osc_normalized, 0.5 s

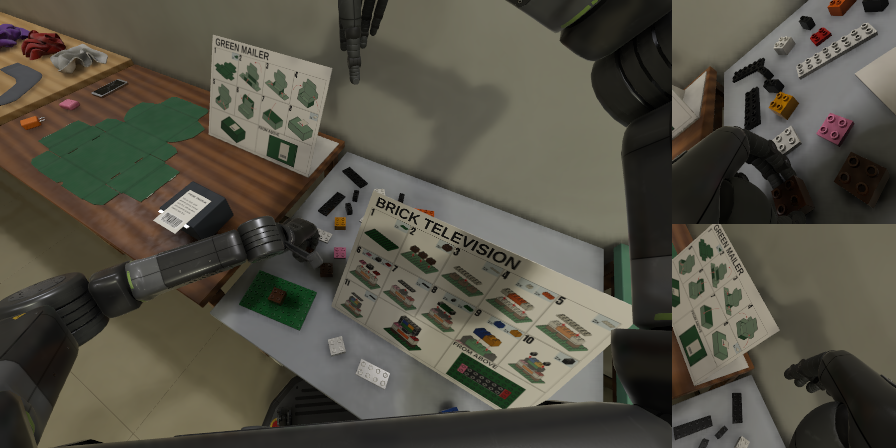R 559 -62 436, 0 0 -100, 100 0 0, 96, tips 15 -12 123, 21 106 124, 4 106 125, -13 107 122, -28 104 102. L 445 46 21, 0 0 -100, -86 51 0, 26, tips 15 -26 124, 24 -67 125, 6 -67 125, -10 -40 63, -21 -39 57. Base. Camera 87 -5 634, 58 -4 -81, -7 -100 0

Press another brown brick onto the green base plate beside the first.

[0.000, 0.000, 0.000, 0.000, 0.000, 0.000, -1.00, 0.000, 0.000, 0.000, 0.000, 0.000, 0.000, 0.000, 0.000, 0.000, 0.000, 0.000, 0.000, 0.000, 0.000, 0.000, -0.040, 0.049, 0.249, 0.000, 0.000, 0.000, 0.78, 0.002, -0.007, -0.002, -0.001, 0.012, -0.004, 0.002, 0.013, -0.002, 0.001, 0.001, -0.022, -0.004, 0.000, -0.010, 0.000, 0.000, 0.000]
